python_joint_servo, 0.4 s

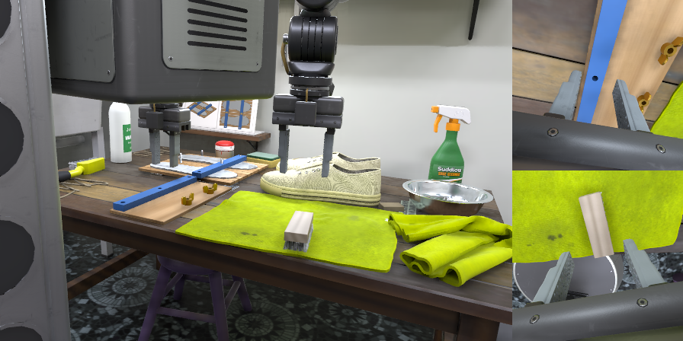R joints 105 4 -115 126 -62 -2 2, 367 -68 134, 0 0 -100, 43 -90 0, 60. L joints 95 48 -119 133 -69 -14 7, 365 307 84, 0 0 -100, 26 -96 0, 39. Torso joints 431. Base. Camera -210 -432 291, 75 61 -24, 64 -77 4
right.servo_j([1.829, 0.076, -2.013, 2.205, -1.082, -0.035, 0.043])
right.gripper.move(0.060)
left.servo_j([1.661, 0.835, -2.076, 2.326, -1.204, -0.248, 0.127])
left.gripper.move(0.039)
torso.move(0.431)
base.move(0.000, 0.000, 0.000)

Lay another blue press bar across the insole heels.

left.servo_j([1.643, 0.834, -2.078, 2.314, -1.196, -0.263, 0.106])
